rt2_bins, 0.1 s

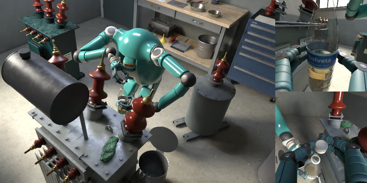R 415 196 1070, 40 84 -37, 91 -31 27, 23, tips 0 -21 146, 12 16 146, -12 21 147. L 412 200 887, 47 -88 0, -88 -47 0, 59, tips 0 40 145, 12 -36 146, -12 -36 146. Camera 1306 974 1996, -61 -45 -65, -63 77 6

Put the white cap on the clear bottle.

0 128 128 128 128 128 128 240 128 128 128 128 128 128 128 128 128 128 128 128 128 128 128 166 128 128 128 128 128 128 128 128 128
